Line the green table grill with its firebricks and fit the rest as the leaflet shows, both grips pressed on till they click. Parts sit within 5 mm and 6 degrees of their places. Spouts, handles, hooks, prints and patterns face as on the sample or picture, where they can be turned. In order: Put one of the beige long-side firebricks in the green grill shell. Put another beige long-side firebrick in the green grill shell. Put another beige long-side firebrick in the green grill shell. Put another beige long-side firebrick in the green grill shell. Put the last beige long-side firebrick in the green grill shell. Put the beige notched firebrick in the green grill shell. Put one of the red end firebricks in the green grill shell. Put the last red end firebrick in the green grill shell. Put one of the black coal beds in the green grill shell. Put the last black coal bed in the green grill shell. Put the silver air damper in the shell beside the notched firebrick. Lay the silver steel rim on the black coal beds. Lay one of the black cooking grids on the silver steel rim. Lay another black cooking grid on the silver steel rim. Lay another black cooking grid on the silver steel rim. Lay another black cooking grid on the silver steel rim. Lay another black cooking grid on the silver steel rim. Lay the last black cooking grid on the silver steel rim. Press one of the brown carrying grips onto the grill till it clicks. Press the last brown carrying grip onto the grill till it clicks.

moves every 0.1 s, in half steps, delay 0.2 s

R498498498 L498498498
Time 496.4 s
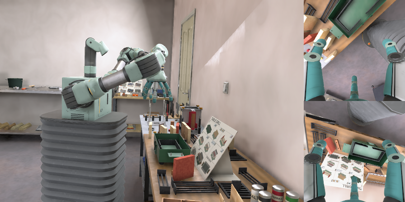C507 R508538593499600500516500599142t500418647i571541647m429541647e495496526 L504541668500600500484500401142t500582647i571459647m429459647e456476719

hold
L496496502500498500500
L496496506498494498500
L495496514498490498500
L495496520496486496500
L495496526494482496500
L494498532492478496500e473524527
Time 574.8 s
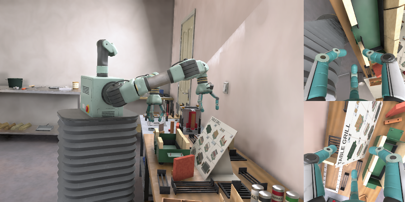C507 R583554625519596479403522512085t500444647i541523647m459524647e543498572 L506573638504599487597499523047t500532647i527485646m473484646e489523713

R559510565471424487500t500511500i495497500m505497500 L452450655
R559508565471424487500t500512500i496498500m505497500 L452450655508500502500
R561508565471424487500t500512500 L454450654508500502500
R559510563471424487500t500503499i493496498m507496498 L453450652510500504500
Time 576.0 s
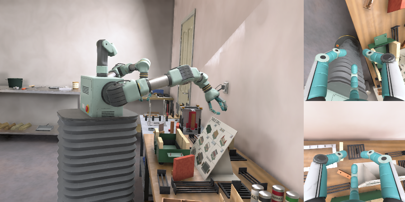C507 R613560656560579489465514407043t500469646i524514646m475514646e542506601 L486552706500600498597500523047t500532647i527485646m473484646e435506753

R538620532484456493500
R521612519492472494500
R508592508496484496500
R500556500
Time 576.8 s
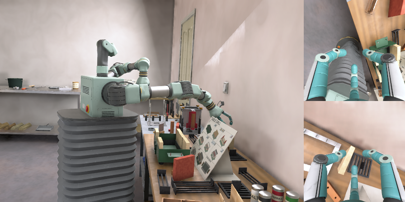C507 R624586666567574503505500400047t500468647i527516647m473516646e544526607 L485551710500600500597500523047t500532647i527485646m473484646e432505754

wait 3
R498496494 L500498494
R498496492
hold
hold
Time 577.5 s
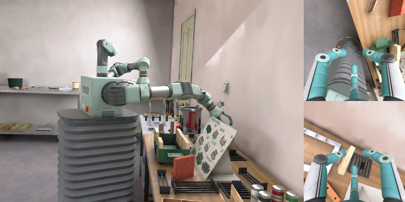C507 R624586666567574503505500400047t500468647i527516647m473516646e544527607 L486551710500600500597500523047t500532647i527485646m473484646e432505754

hold
hold
R498516496
R498534496
R498556496
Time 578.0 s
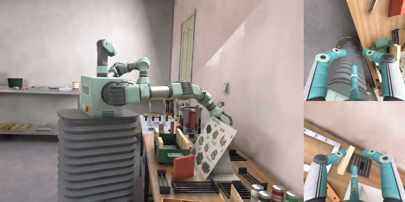C507 R624586665567574503505500400047t500468647i527516647m473516646e544527606 L486551710500600500597500523047t500532647i527485646m473484646e433505754

R500564496500502500500
R498564496
R498560496
R496550496
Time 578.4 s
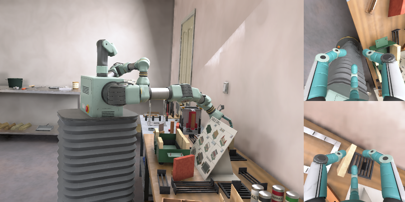C507 R624592665567574503505500400047t500468647i527516647m473516646e544531608 L486551710500600500597500523047t500532647i527485646m473484646e433505754

R496540496
R496524496
hold
R498502496
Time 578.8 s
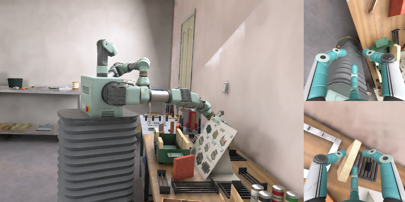C507 R624602665567574502504500400047t500468647i527516647m473516646e543537609 L486551710500600500597500523047t500532647i527485646m473484646e433505754

Rt500505500i496497500m503498500
Rt500513500i489493500m510494500
Rt500513500
Rt500513500i489493500m510494500
